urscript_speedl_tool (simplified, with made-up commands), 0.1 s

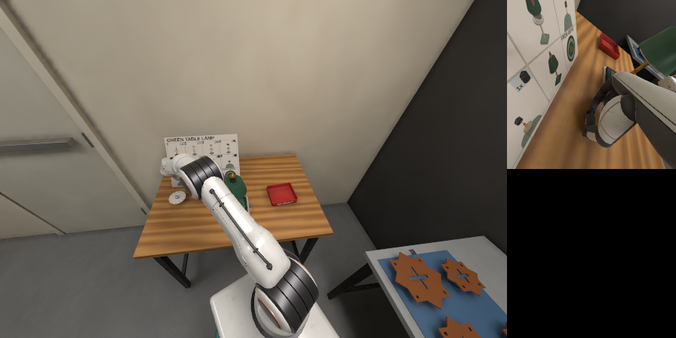R -259 801 612, 0 100 0, 100 0 -5, 3, tips 24 47 154, 26 78 155, 9 64 89, -15 61 79, -31 59 72. Camera 797, 0 68 73, 100 0 0

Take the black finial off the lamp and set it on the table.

speedl(in_tool([0.000, 0.000, 0.000, 0.00, 0.00, 0.00]), a=5)
rq_move(255)
set_thumb([-0.010, -0.069, 0.029])
set_index([-0.010, 0.061, 0.028])
set_middle([0.000, 0.000, 0.000])
set_ring([0.000, 0.000, 0.000])
set_little([0.000, 0.000, 0.000])
